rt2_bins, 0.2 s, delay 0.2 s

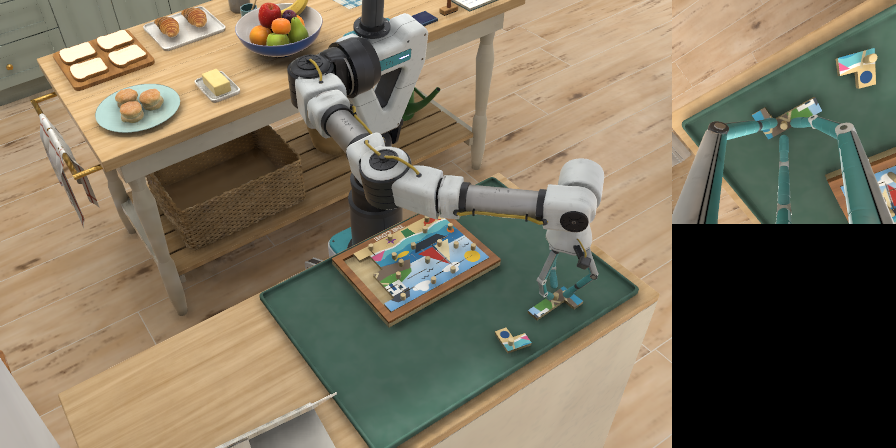R 705 -16 42, 0 0 -100, -84 -54 0, 23, tips 0 -18 199, 16 9 199, -15 9 199. Base. Camera 1322 -860 1193, -64 35 -69, 53 84 -7

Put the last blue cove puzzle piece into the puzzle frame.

0 128 128 126 128 128 128 234 128 128 129 127 127 129 130 127 129 128 128 128
